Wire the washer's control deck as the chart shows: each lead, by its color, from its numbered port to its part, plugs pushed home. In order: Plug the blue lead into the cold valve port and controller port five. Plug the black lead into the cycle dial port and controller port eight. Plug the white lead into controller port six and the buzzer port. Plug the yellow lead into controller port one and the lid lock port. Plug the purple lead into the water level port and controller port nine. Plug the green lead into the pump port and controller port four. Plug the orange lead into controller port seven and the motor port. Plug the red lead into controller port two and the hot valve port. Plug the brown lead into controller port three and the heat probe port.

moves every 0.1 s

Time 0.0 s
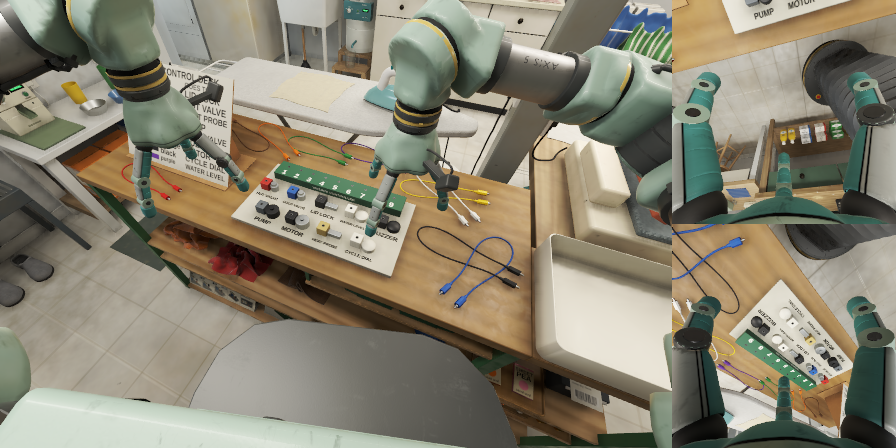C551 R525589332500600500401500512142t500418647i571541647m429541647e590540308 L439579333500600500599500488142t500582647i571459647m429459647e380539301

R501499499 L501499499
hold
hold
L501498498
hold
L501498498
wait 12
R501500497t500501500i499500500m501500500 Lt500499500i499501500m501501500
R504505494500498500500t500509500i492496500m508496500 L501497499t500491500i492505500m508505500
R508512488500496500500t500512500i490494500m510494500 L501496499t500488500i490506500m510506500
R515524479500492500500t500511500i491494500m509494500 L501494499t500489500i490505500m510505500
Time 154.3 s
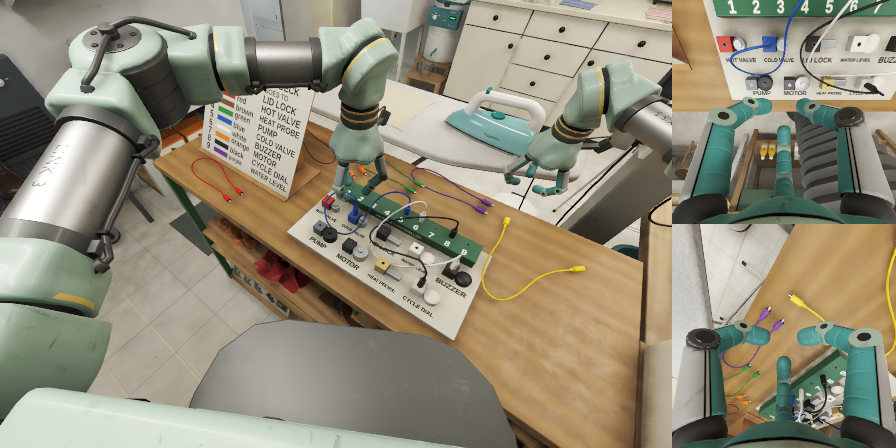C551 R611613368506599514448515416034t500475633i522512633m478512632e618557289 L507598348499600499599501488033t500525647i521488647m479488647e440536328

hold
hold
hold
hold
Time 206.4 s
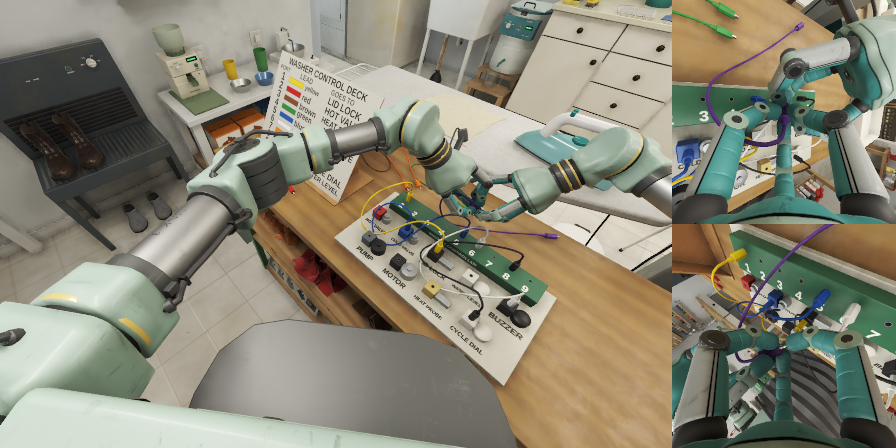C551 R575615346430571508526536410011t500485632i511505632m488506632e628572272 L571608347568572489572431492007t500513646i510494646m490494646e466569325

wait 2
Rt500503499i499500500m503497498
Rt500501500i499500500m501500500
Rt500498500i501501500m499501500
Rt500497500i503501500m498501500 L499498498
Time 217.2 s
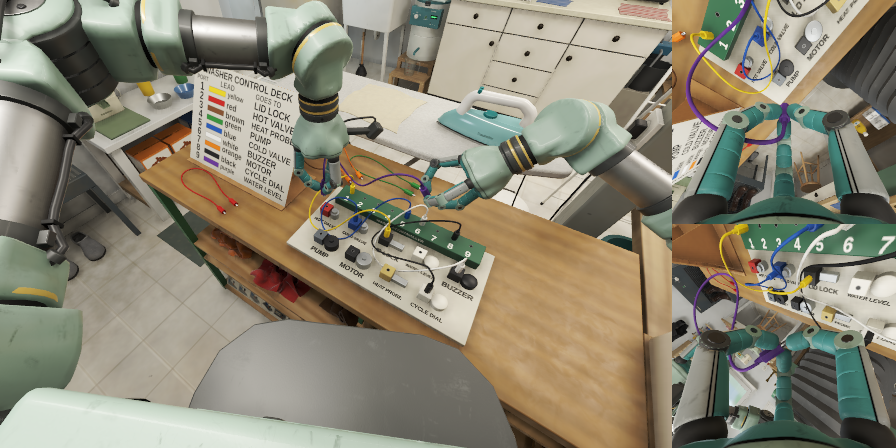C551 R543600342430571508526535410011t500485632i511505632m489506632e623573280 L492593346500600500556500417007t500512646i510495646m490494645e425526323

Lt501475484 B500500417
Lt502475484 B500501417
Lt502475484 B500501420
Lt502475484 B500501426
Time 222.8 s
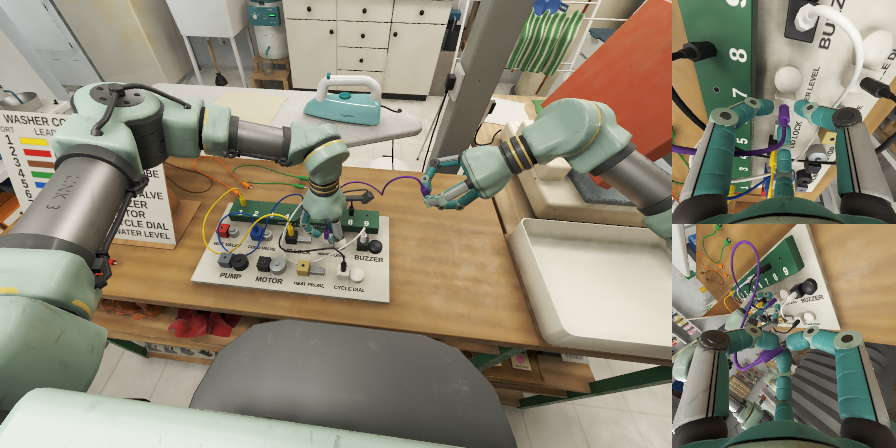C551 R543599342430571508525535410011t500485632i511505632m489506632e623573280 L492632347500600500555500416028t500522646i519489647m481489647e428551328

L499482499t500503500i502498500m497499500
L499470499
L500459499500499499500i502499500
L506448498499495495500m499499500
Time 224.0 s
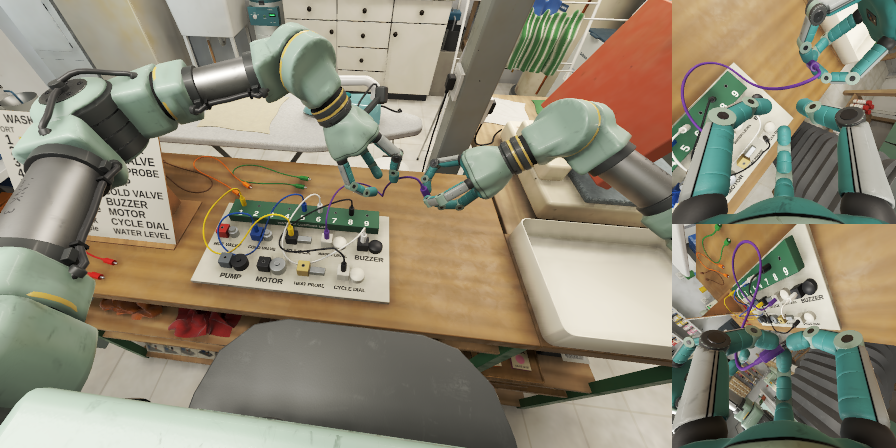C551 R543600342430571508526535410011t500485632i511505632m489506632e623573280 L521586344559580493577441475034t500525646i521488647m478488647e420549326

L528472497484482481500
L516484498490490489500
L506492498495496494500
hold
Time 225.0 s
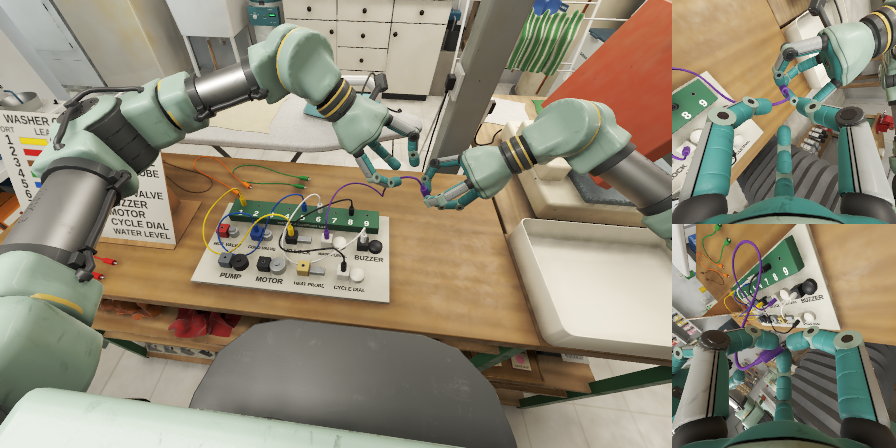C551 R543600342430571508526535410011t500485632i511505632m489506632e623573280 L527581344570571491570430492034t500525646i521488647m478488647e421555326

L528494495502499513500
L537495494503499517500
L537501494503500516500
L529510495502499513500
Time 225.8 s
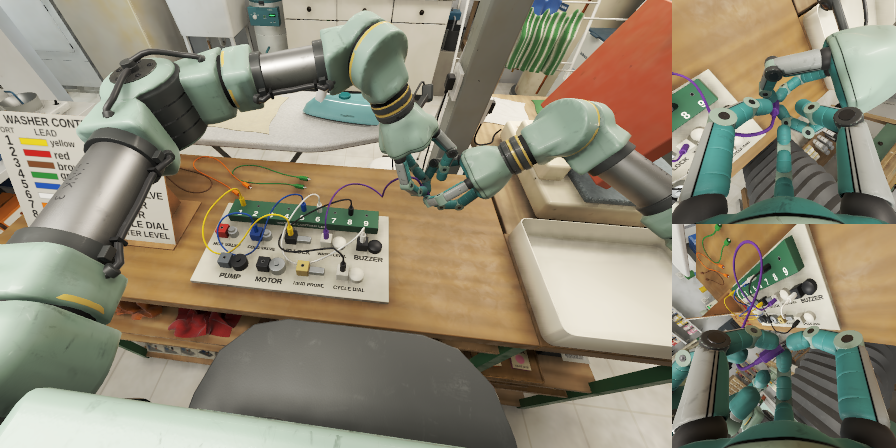C551 R543600342430571508526535410011t500485632i511505632m489506632e622573280 L540587343552585495585448491029t500522646i519489646m481489646e441545329

L497516499t500496500i496502500m504502500
L502512498i497502501m503502501
L504508498t500496500i496502500m504502500
Lt500496500i495503500m504503500
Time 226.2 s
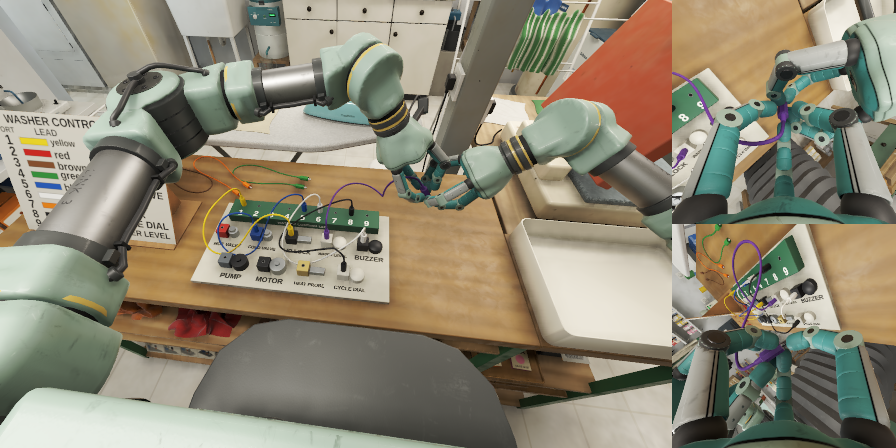C551 R543600342430571508525535410011t500485632i511505632m489506632e623573280 L540592343552585495585447491019t500518646i515491647m485491647e441548329

L500501499t500496501i495503500m505503500
Lt500496500i495503500
Lt500495500i495503500m505503500
Lt500499499i499501499m505504499
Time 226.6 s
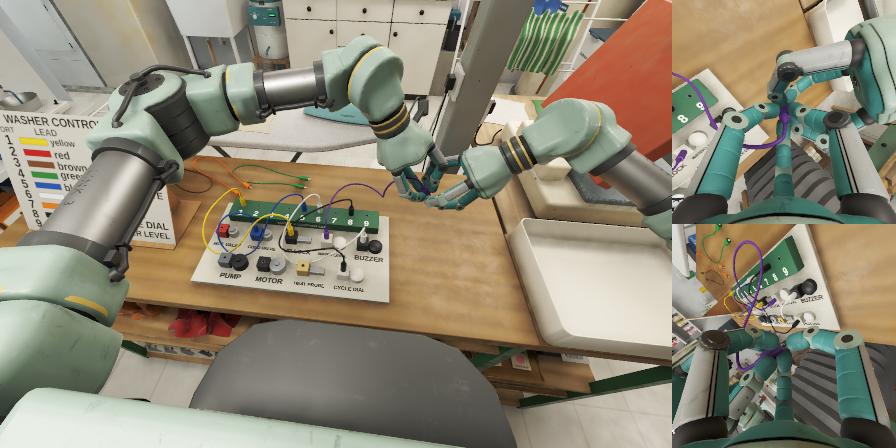C551 R543600342430571508525535410011t500485632i511505632m489507632e623573280 L540593343552585495585447491011t500514647i511492648m489493648e441549329

Lt500493496i491507494m509506494
Lt500484491i479514485m520513485
Lt500475485i469519474m529518475
Lt500477486i471518477m527517478
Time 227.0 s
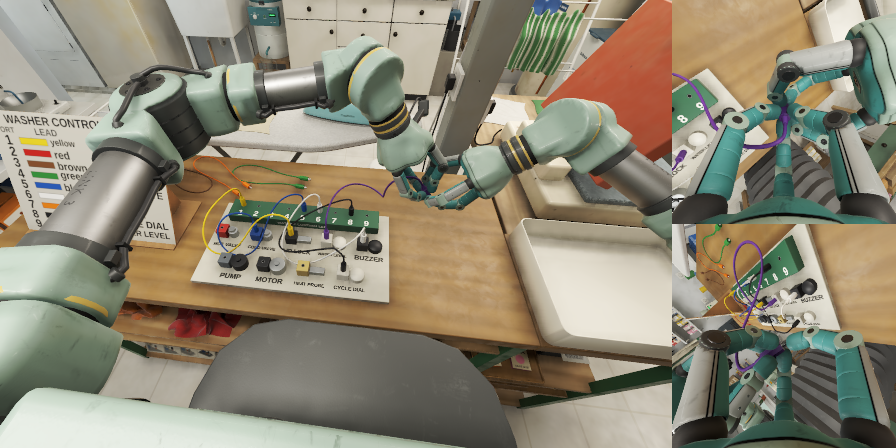C551 R543599342430571508525535410011t500485632i511505632m489507632e623573280 L540593343552585495585448491007t500513646i509493646m491494646e441549329

Lt500482490i478515484m521513485
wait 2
Rt500503499i500499500m503496498 Li478515483
Rt500500501i499500500m501500500
Rt500498500i501501500m499501500 Lt500481489i477516482m522514483
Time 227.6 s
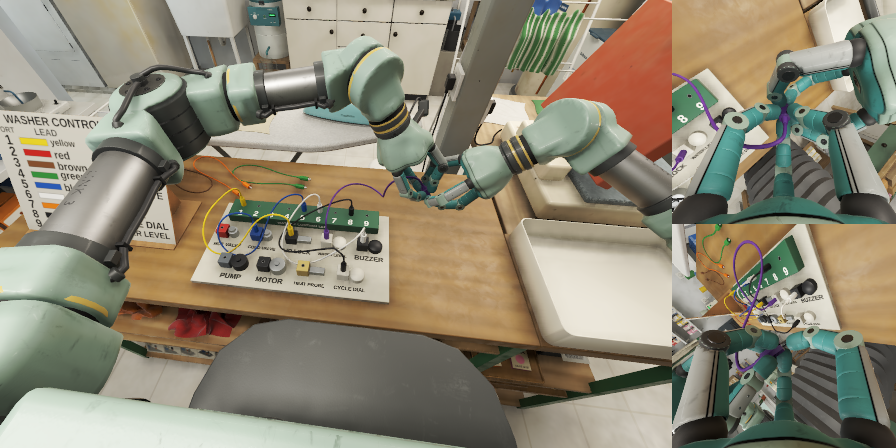C551 R543599342430571508525535410011t500485633i511505632m489507633e623573280 L540593343552585495585448491007t500513646i509493646m491494646e441549329

Rt500497500i503502500m497501500 Lt500479487i474518479m525516480
Rt500496499i504502500m496501499 Lt500476485i471519475m527517476
Rt500492501i508505500m491504500 Lt500481490i477516483m522514484
Rt500492500i508505500m490505500 Lt500482490i478515483m520513485
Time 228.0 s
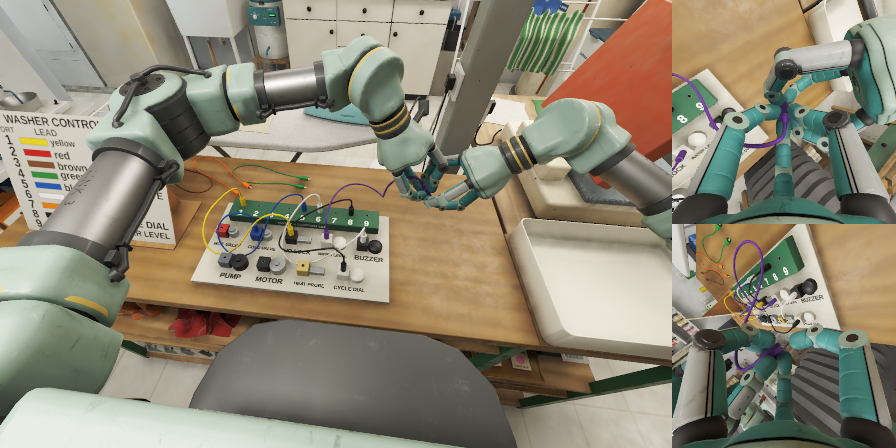C551 R543600342430571508525535410021t500479632i515508632m485509632e623573280 L541593343552585495585447491007t500513646i509493646m491494646e441549329

Rm493503500
Rt500499500i504502501
Rm500500501
hold
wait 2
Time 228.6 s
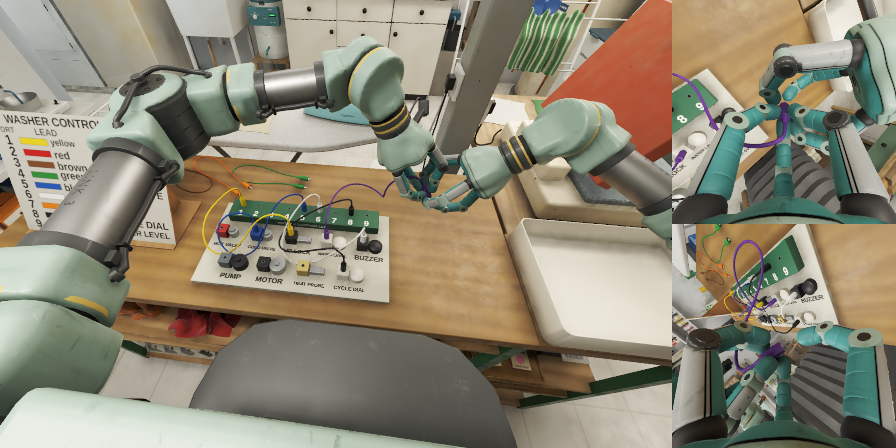C551 R543600342430571508526535410034t500475633i522512633m478512633e623573280 L541593343552585495585447491007t500513646i509493646m491494646e441549329

hold
R501499499 Li478516483
R506498498
R515497497
R526494495 L498499499500500501500
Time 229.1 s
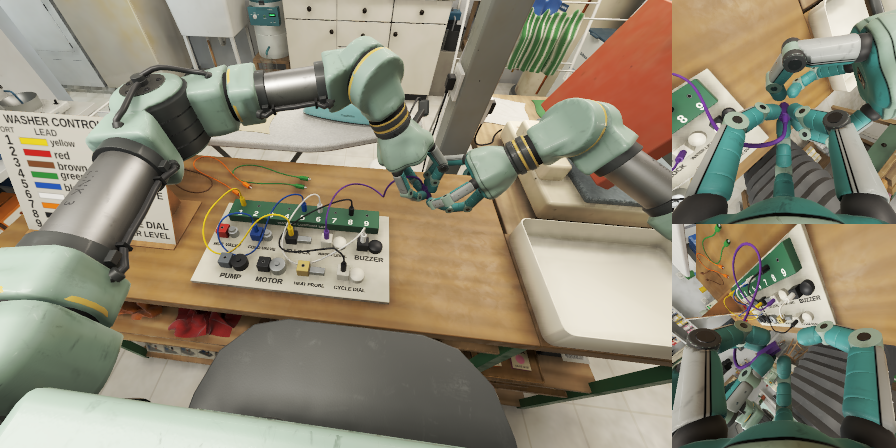C551 R546599342430571508526535410034t500475633i522512633m478512633e624572279 L541593343552585495585447491007t500513646i510494646m491494646e441549329

R539491494500500499500 L494502504501500504500
R552488493499501498500 L488507511501501509500
R563486492497503493500 L478515521502501516500
R570487493494505487500 L468523532503500524500
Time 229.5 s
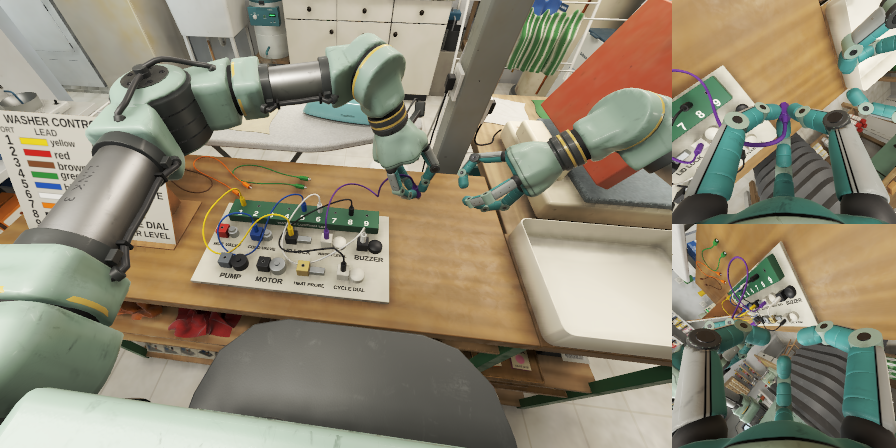C551 R564596340433574508525533409034t500475633i522512633m478512633e629568272 L536596347542591495590458490007t500513646i510494646m491494646e443546329

R574490494492508481500 L461528539504500529500
R576494495490510475500 L458531542504500531500i479516483
R577497495489513472500 L463532537503500528500t500479487i476518480m522515482
R577498495489514470500 L471533529503500522500t500477486i473519477m525516480
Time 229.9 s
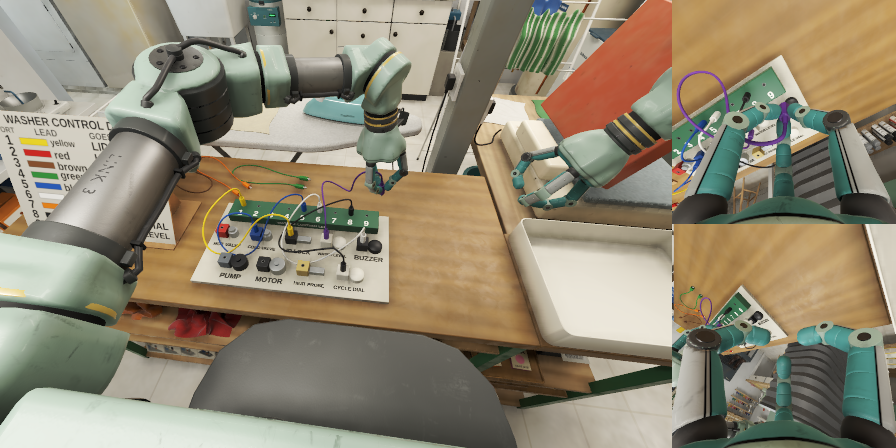C551 R591595339456590505520516403034t500475633i522512633m478512633e633557268 L522608361510600499599490489007t500513646i510494646m491494646e453541328

R576498495491515469500 L481533518502500514500t500474484i471521474m528518477
R575499495492515469500 L489532508
R567502495494514472500 L495528501501500503500t500480488i476518481m522514484
R555507496496511476500 L498521499t500482489i479516483m519513486
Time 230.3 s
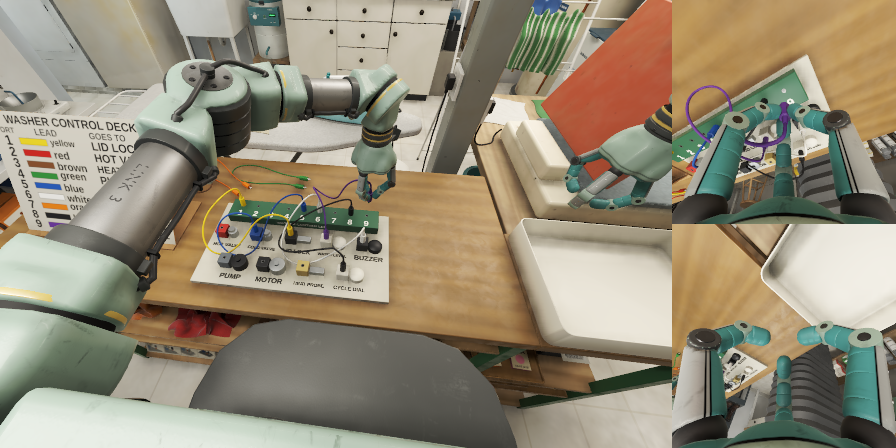C551 R616596337488599502506503400034t500475633i522512633m479512633e634549267 L518618365500600500599500489007t500513646i510494646m491494646e458545328

R538510497497508483500 L499514499
R521512499
R509509500499502495500
hold
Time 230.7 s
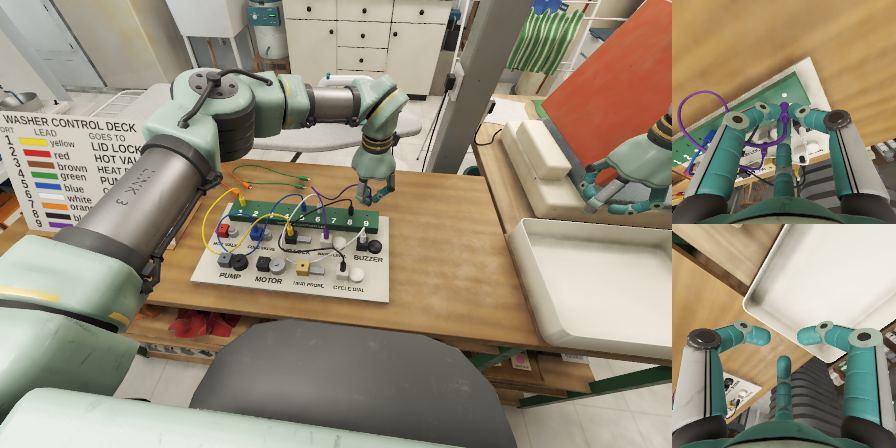C551 R625600337499600500501500400034t500475633i522512633m479512633e634548267 L518621365500600500599500489007t500513646i510494646m491495646e459547328

hold
hold
hold
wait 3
L498502498501500499500
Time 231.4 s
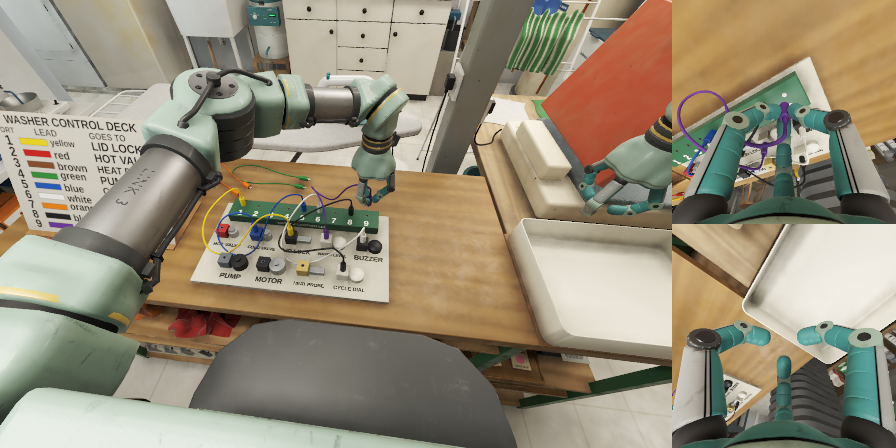C551 R625600337500600500501500400034t500475633i522512633m479512633e633548267 L518621365500600500599500489007t500513646i510494646m491495646e459547328

L497507497501500498500
L496514497502500497500
L496519497502501496500
L497520498
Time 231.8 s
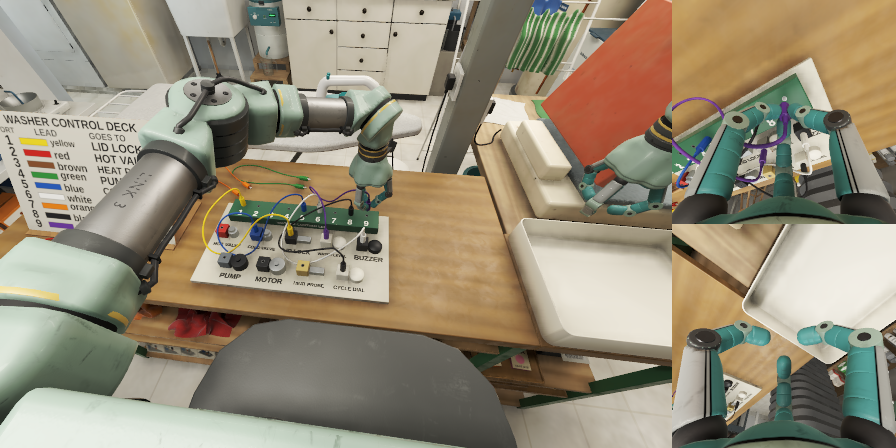C551 R625600337500600500501500400034t500475633i522512633m479512633e633548267 L518626364503600502599497488007t500513646i510494646m491495646e456550329

L498519498501500498500t501481489i479517483m519513486
L499517498
R499499498 L499514499
L499512499t501479488i478518482m520514485
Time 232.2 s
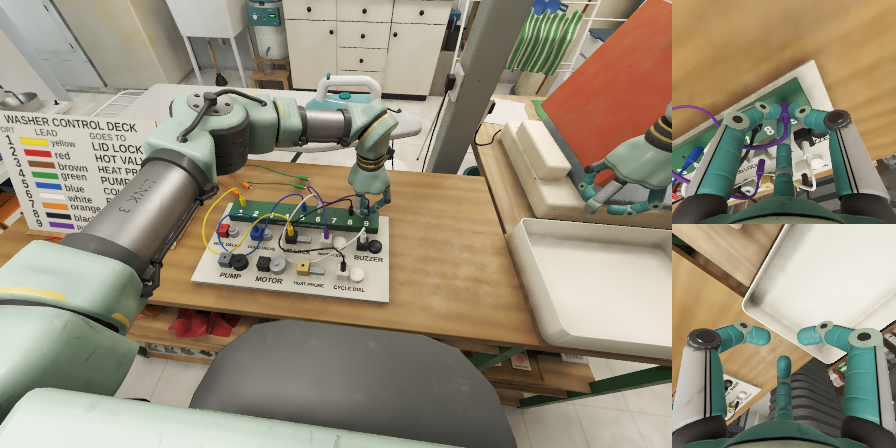C551 R625600337500600500501500400034t500475633i522512633m479512633e634548267 L518631365505600503599496489007t500513646i510494646m491495646e455554329

L499512499t501477486i475519479m523515482
Lt501475484i473520476m525516480
Lt501474483i471521474m526517478
Lt501474484
Lt501474484m526517479
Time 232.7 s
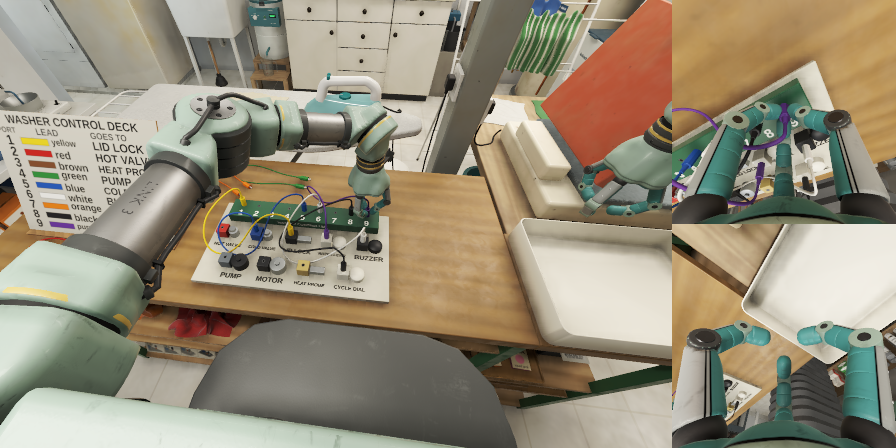C551 R625600337500600500501500400034t500475633i522512633m479512633e634548268 L518632365505600503599496489007t500513646i510494646m492495645e456555329

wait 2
Lt500486493i484512489m514510491
L499505499t500501500i499500500m501500500
L499503499t500502500i501499500m499499500
Lt500502500i502499500m498499500
L499499498t500503500i503499500m497499500
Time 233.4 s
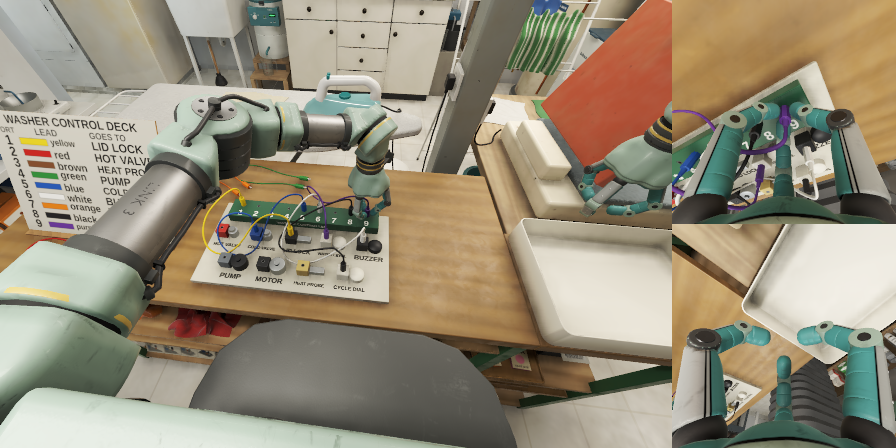C551 R625601337500600500501500400034t500475633i522512633m479512633e633548267 L518633364504600503599496489012t500516646i512492646m489493646e456556329

Lt500506500i507497500m493497500
L498494498m492496500
L498491499t500503500m494497500
L498483499m497499501
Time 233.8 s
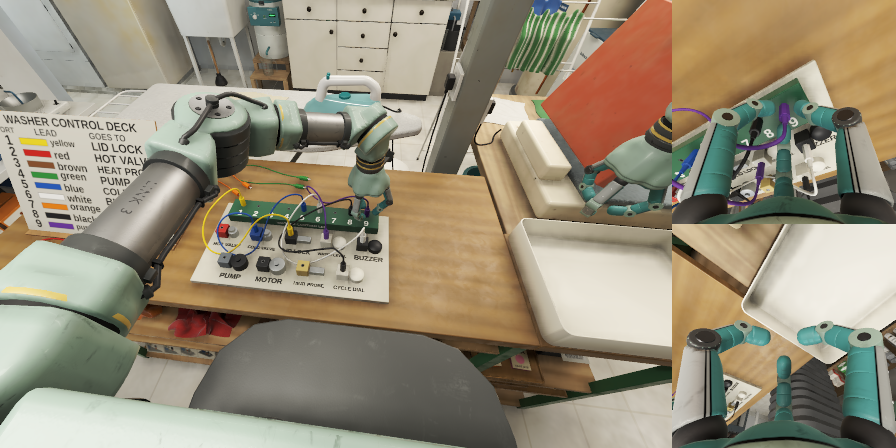C551 R625600337500600500501500400034t500475633i522512633m479512633e634548267 L518632364504600503599496489026t500521646i518490647m482489646e455555329

L499473499t500504501i504498500m496498501
L498458499i504498500e498479500
L497445499t500503500
L494435499
